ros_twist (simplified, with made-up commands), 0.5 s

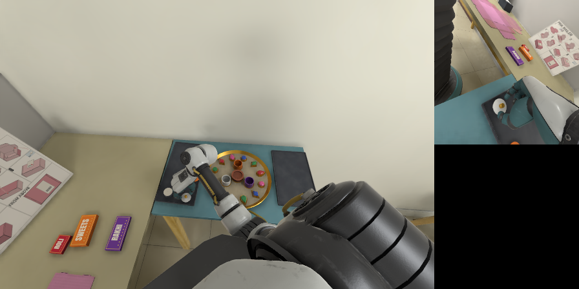R 407 -139 818, 0 0 -100, 17 99 0, 18, tips 15 23 124, 15 69 125, 7 43 74, -10 41 65, -21 40 59. Base. Head -36 50. Camera 54 -48 1547, 52 -37 -77, -58 -81 0

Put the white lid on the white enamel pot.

twist: {linear: {x: 0.000, y: 0.001, z: -0.010}, angular: {x: 0.00, y: 0.00, z: 0.00}}
gripper: {position: 0.011}
thumb: {thumb_x: 0.000, thumb_y: 0.004, thumb_z: 0.000}
index: {index_x: -0.001, index_y: -0.006, index_z: -0.001}
middle: {middle_x: 0.000, middle_y: 0.000, middle_z: 0.001}
ring: {ring_x: 0.000, ring_y: 0.001, ring_z: 0.000}
little: {little_x: 0.000, little_y: 0.000, little_z: 0.000}
cmd_vel: {linear: {x: 0.000, y: 0.000}, angular: {z: 0.000}}
head: {pan: 0.00, tilt: 0.00}
